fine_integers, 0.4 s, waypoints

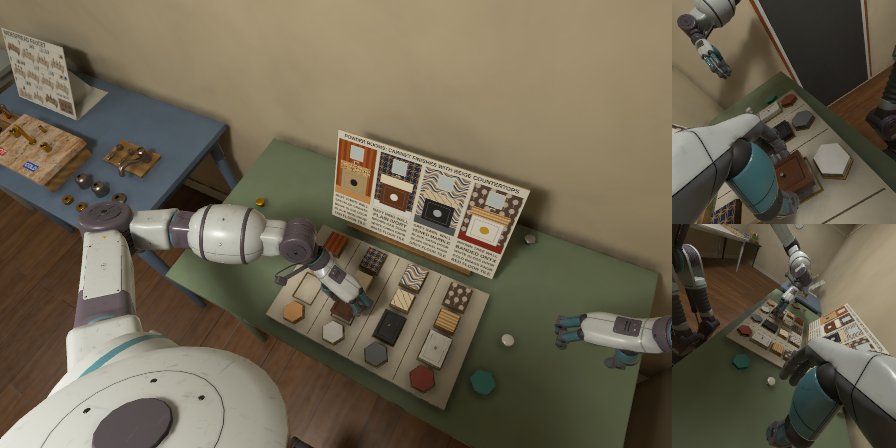R 567 -440 202, -1 -1 -100, 7 100 -1, 70, tips 22 12 153, 34 103 155, 9 103 154. L 472 104 66, 1 0 -100, 0 100 0, 52, tips 21 -21 153, 34 -93 154, 9 -93 154. Base. Camera 160 -197 1143, 41 35 -84, 49 -86 -13
56686,-44042,20233,-1101,-31342,155,7038,2164,1245,15287,3377,10330,15475,925,10316,15416,47249,10362,6572,14,31366,-48,5186,2082,-2099,15313,3368,-9317,15440,907,-9332,15447,0,0,0

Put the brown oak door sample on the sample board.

56656,-44071,20215,-1102,-31339,147,7090,2169,1243,15288,3373,10404,15472,927,10298,15412,47302,10438,5812,4,31421,50,3678,2282,-5196,14601,3211,-7842,15167,850,-7922,15048,-16,-7,-1
